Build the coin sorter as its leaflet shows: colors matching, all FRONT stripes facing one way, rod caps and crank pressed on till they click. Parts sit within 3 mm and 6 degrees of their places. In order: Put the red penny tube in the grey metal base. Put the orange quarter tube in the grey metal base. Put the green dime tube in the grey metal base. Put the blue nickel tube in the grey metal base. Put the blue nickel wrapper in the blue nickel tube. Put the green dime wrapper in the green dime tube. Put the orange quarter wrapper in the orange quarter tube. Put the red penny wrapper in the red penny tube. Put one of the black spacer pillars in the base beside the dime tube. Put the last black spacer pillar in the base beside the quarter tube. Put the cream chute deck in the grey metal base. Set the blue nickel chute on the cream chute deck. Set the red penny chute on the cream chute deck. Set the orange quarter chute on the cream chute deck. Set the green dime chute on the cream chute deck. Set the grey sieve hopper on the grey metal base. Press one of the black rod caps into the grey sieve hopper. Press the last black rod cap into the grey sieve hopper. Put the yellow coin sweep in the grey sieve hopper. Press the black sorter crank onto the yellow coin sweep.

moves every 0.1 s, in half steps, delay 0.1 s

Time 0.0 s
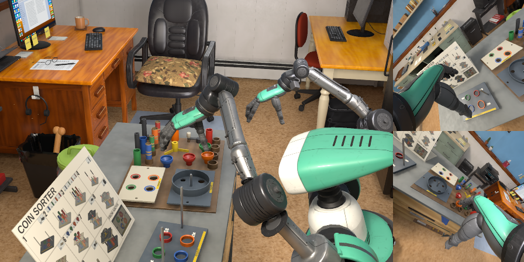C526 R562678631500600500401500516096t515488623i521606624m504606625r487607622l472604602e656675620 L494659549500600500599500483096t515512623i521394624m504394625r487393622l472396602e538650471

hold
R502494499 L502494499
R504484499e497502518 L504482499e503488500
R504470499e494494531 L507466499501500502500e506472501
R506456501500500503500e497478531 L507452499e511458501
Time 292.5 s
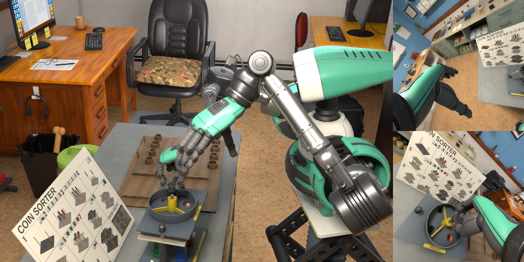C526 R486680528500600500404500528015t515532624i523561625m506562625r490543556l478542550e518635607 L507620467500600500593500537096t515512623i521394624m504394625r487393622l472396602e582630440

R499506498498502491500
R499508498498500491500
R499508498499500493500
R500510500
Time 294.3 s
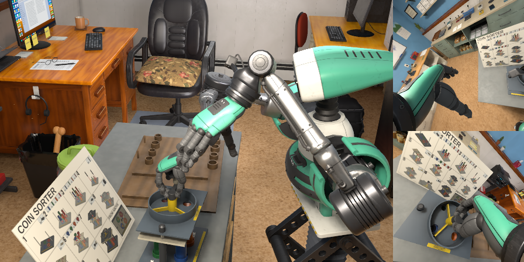C526 R486686528506600499405506531015t514532624i523561625m506562624r490543556l478542550e517639606 L508620467500600500593500537096t515512623i521394624m504394625r487393622l472396602e582630440

R503524500
R501526502t503528489i498487496m500489496
R501526502
R501526502
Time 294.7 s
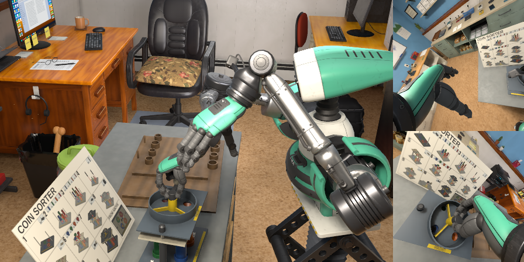C526 R486687528505600498405506531015t515531624i523560625m506561624r490543556l478542550e517640606 L508620467500600500593500537096t515512623i521394624m504394625r487393622l472396602e582630440

R501528502
R501530502
hold
R503526500
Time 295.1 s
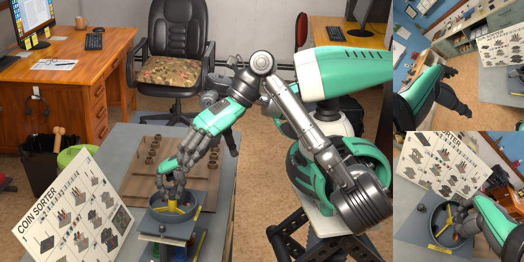C526 R486688528505600498405505531014t515531624i523559625m506561623r490543556l478542550e517640606 L508620467500600500593500537096t515512623i521394624m504394625r487393622l472396602e582630440

R503528500
R504530502
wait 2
R503516500t502522493i499490497m500492498
R503504500t500508498i500497499m500497499
R501504502t500499500i500501500m500500499
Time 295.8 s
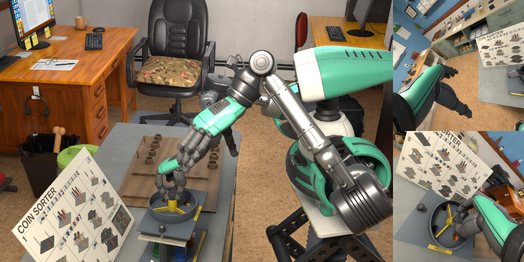C526 R486688528505600499405506531014t516531624i523559625m506561623r490543556l478542550e517640606 L508620467500600500593500537096t515512623i521394624m504394625r487393622l472396602e582630440

R501504502t500499500m500501500
Rt500499500i499502500m500502500
R503500500t500499500i499502500m500502501
R503492500t499494500i500507500m500506501r500499501l500499501
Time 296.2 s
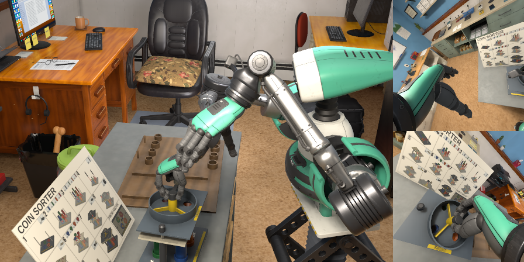C526 R486688528507600499405507531019t516528625i523562625m506563623r490543556l478542550e517640606 L507620467500600500593500537096t515512623i521394624m504394625r487393622l472396602e582630440

R500478500t499490500i500513500m500513502r500500503l501497503
R500456500t499492500i501512500r500499504l500499504
R499438506t500496500i501506500m500506501r500497504l501498504e508470501
R503434532i501500500m500499500r500498506l500499505e514450530
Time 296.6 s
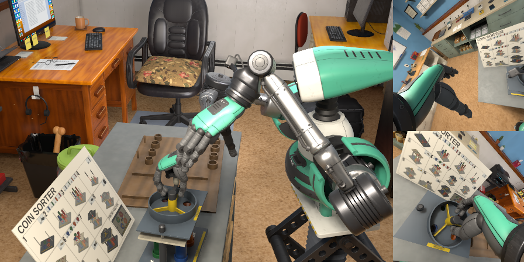C526 R486683528507600499405507531038t515520625i523573625m506574625r490542559l479540553e517639606 L507620467500600500593500537096t515512623i521394624m504394625r487393622l472396602e582630440

R505444563m500498500e513454560
R505464589i500499500e509476586
R506484601r500500502l500500502e509492599
R505494607
